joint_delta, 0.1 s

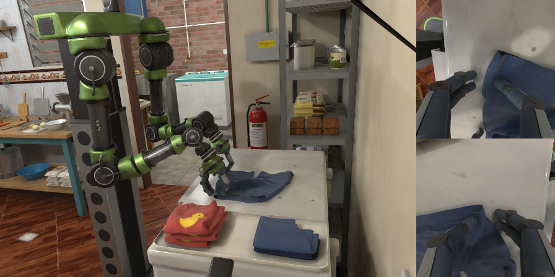R joints -24 -11 123 -18 -77 -146, 421 -89 18, 0 9 -100, -99 16 2, 31, tips 0 -24 145, 12 24 146, -12 24 147. L joints -26 -16 127 -15 -77 -149, 382 93 19, -3 -8 -100, 100 9 -4, 31, tips 0 25 145, 12 -24 146, -12 -24 146. Torso joints 633. Base. Camera 791 -1156 598, -32 90 -30, 95 31 -9

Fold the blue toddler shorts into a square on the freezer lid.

R503503493502500499492t500504500i500495500m500495500 L504504494503499497491t500496500i500505500m500505500 B500500500
